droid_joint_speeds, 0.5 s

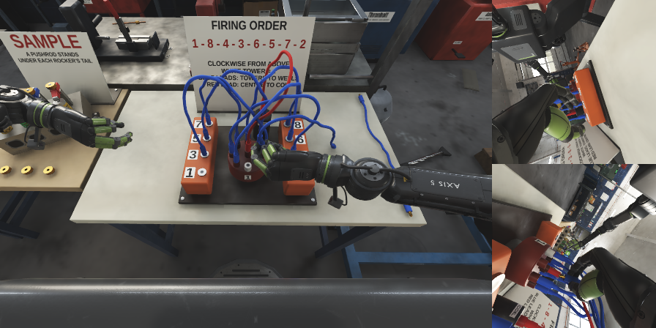R joints 59 64 -90 135 -37 -7 15, 389 -41 1037, 86 48 -19, -48 88 0, 7, tips 10 36 123, 22 58 125, 7 60 126, -10 43 56, -22 42 51. L joints 86 68 -109 68 -15 84 -1, 473 340 1001, 55 -67 -50, 77 64 0, 40, tips 15 -19 125, 24 -74 125, 6 -74 126, -10 -40 66, -22 -40 59. Torso joints 473. Base. Head 0 57. Camera 93 1 1428, 54 0 -84, 0 -100 0

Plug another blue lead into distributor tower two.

[0.24, 0.02, -0.14, 0.06, 0.15, -0.04, -0.02, 1.00, -0.003, -0.001, 0.001, 0.000, 0.000, 0.000, 0.000, 0.000, 0.000, 0.000, 0.000, 0.000, 0.000, 0.000, 0.000, 0.00, 0.00, 0.00, 0.00, 0.00, 0.00, 0.00, 0.58, 0.000, 0.000, 0.000, 0.000, 0.000, 0.000, 0.000, 0.000, 0.000, 0.000, 0.000, 0.000, 0.000, 0.000, 0.000, 0.000, 0.000, 0.000, 0.000, 0.00, 0.00]
